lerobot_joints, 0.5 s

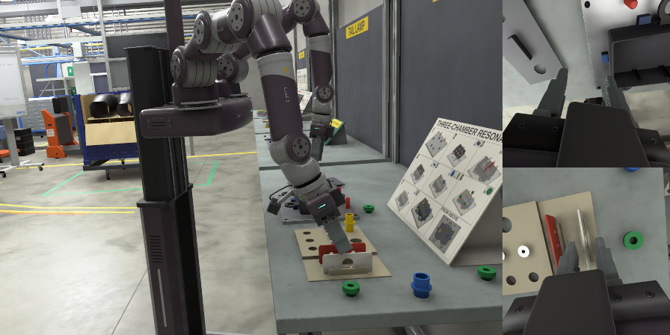R joints 45 64 12 92 -86 -21 32, 437 -450 73, 42 10 -90, 21 -98 -1, 26. L joints -7 49 8 119 10 14 -11, 352 141 133, -16 -2 -99, -13 -99 4, 50. Torso joints 883. Base. Camera 443 -1249 410, -22 95 -21, 98 21 -7
{"right_j1.pos": 44.9, "right_j2.pos": 63.8, "right_j3.pos": 11.5, "right_j4.pos": 91.9, "right_j5.pos": -86.3, "right_j6.pos": -21.4, "right_j7.pos": 31.5, "right_grip.pos": 28, "left_j1.pos": -7.2, "left_j2.pos": 48.7, "left_j3.pos": 7.5, "left_j4.pos": 119.0, "left_j5.pos": 10.3, "left_j6.pos": 13.9, "left_j7.pos": -11.0, "left_grip.pos": 54, "t1.pos": 882.9, "forward.pos": 0.0, "left.pos": 0.0, "turn_left.pos": 0.0}

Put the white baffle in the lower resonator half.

{"right_j1.pos": 44.9, "right_j2.pos": 63.8, "right_j3.pos": 11.5, "right_j4.pos": 91.9, "right_j5.pos": -86.3, "right_j6.pos": -21.4, "right_j7.pos": 31.5, "right_grip.pos": 28, "left_j1.pos": 2.2, "left_j2.pos": 42.7, "left_j3.pos": 14.1, "left_j4.pos": 124.4, "left_j5.pos": -0.4, "left_j6.pos": -8.7, "left_j7.pos": 2.7, "left_grip.pos": 54, "t1.pos": 882.9, "forward.pos": -0.1, "left.pos": 0.0, "turn_left.pos": 0.0}
